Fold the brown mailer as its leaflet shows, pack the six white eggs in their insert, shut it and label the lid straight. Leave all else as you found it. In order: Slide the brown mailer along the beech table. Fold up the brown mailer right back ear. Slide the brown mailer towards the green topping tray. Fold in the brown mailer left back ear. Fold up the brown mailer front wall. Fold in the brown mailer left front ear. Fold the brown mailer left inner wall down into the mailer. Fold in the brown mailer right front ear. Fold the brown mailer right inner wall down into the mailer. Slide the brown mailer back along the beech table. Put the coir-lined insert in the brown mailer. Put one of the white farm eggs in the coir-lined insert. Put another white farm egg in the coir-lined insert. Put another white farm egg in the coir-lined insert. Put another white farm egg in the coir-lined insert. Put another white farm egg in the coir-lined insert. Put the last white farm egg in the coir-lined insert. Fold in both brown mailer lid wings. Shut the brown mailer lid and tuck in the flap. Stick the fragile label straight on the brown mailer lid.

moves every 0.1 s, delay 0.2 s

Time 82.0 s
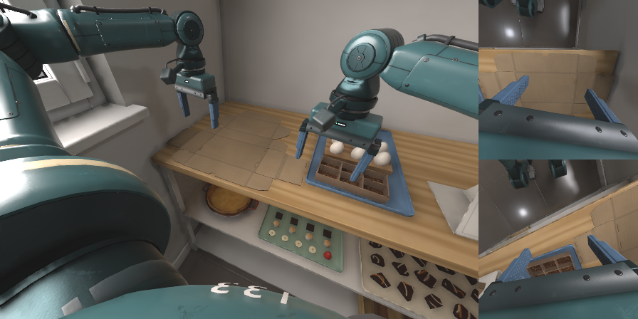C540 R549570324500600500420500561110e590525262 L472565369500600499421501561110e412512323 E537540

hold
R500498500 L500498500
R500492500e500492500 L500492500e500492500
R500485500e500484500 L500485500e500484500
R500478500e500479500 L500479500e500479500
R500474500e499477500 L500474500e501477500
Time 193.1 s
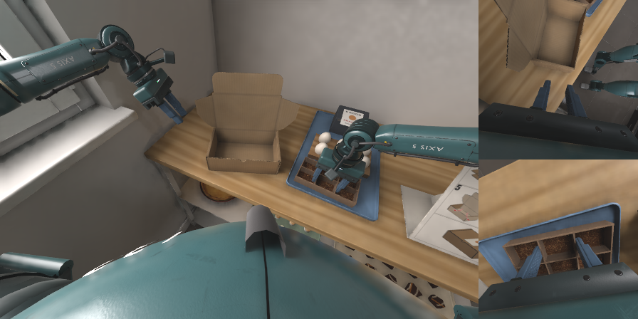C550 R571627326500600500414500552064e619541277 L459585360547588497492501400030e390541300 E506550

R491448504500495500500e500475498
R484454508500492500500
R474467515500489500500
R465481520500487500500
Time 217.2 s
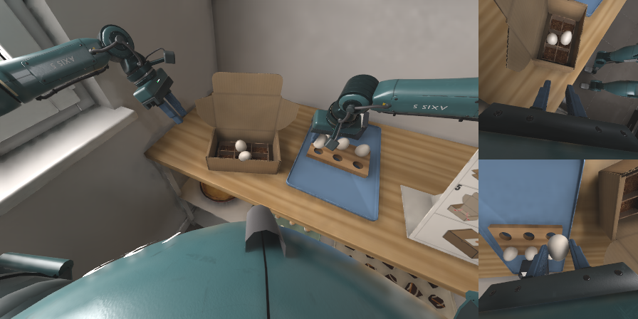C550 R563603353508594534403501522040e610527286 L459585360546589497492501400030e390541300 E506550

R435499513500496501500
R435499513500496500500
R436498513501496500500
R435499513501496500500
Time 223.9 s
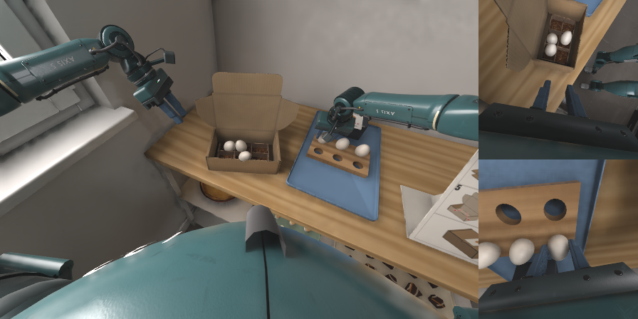C550 R585623377513594532407501536040e601542295 L459585360547588497492501400030e390541300 E506550

R476468468500495500500
R464477466500494500500
R453484471500493500500e499483498
R443491481499494500500e484488511
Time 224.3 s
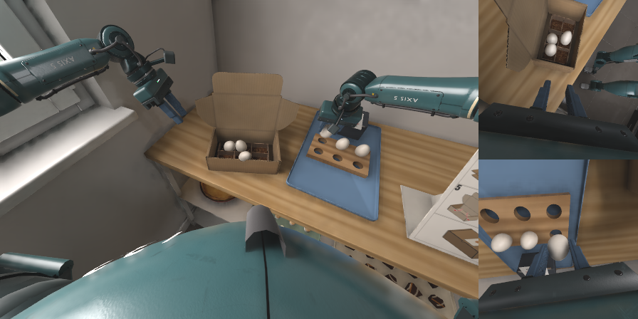C550 R579608370512594533405501532040e607532290 L459585360547588497492501400030e391541300 E506550

R436497490499495500500e472494520
R434500494500496500500e464497524
R434500494500495500500
R434499494500495501500
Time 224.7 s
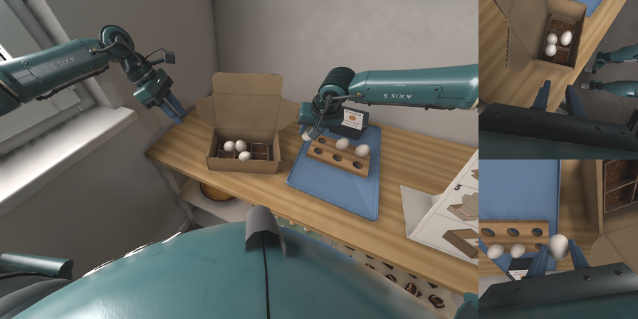C550 R556603361509594534403501523040e602527293 L459585360547588497492501400030e390541300 E506550

R434499494499495501500
R435499495500496500500
R434499494500496500500
R435499494500495500500
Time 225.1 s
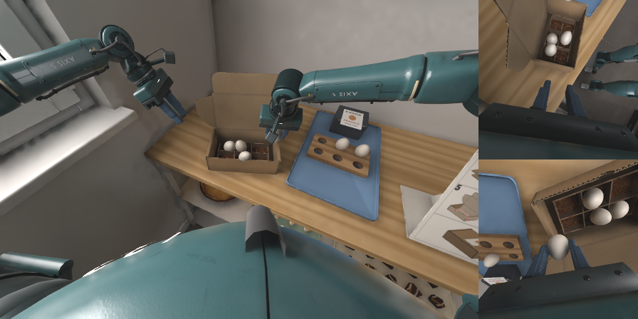C550 R524603359506594534401500516040e579528304 L459585360546588497492501400030e390541300 E506550

R437502494500495501500
R447515496
R461529498500498500500
R479538500
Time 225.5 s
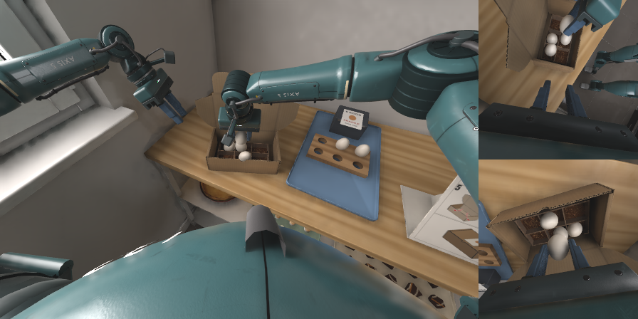C550 R499603357504594534401501510040e562530307 L459585360546588497492501400030e391541300 E506550

R493539501
R500534501
R502524500
R501512500
